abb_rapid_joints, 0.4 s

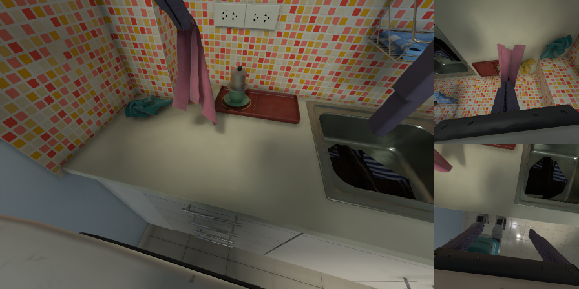R joints 154 43 -112 107 -40 102 -120, 318 -194 315, 0 0 -100, 0 -100 0, 128. L joints 135 48 -88 109 -81 88 -116, 478 170 364, 63 -13 -77, 5 99 -13, 3. Torso joints 361. Base. Head 14 49. Camera 146 19 427, 64 16 -75, 25 -97 0
T_ROB_R: MoveAbsJ [154.0,43.1,-111.5,106.6,-40.3,101.8,-120.1], vmax, fine, tool0;
T_ROB_R: g_MoveTo 128.0;
T_ROB_L: MoveAbsJ [134.9,47.8,-88.3,109.3,-81.2,87.6,-115.8], vmax, fine, tool0;
T_ROB_L: g_MoveTo 2.7;
Set_torso [360.7];
Set_base [0.0,0.0,0.0];
Set_head [14.3,48.8];

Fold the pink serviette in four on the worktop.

T_ROB_L: MoveAbsJ [132.6,50.8,-83.6,109.5,-79.9,82.0,-132.6], vmax, fine, tool0;
T_ROB_L: g_MoveTo 3.5;
Set_base [0.0,-0.1,0.0];
Set_head [14.2,48.8];
